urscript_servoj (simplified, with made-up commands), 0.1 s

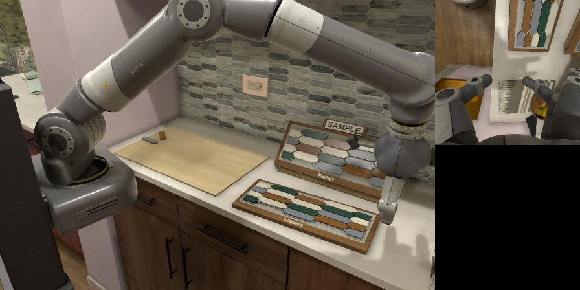R joints 45 46 -9 68 -7 77 -96, 529 -513 169, 12 3 -99, 95 29 12, 61, tips 0 -43 168, 30 122 159, 0 41 170, -30 124 157. Torso joints 848. Base. Camera -142 -779 620, 56 71 -43, 78 -63 -3
servoj([0.7862, 0.8001, -0.1547, 1.1807, -0.1296, 1.3356, -1.6687])
rq_move(153)
set_thumb([0.000, -0.043, 0.168])
set_index([0.030, 0.122, 0.159])
set_middle([0.000, 0.041, 0.170])
set_ring([-0.030, 0.124, 0.157])
set_torso([0.848])
set_base([0.000, 0.000, 0.0000])

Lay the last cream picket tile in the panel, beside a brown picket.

halt
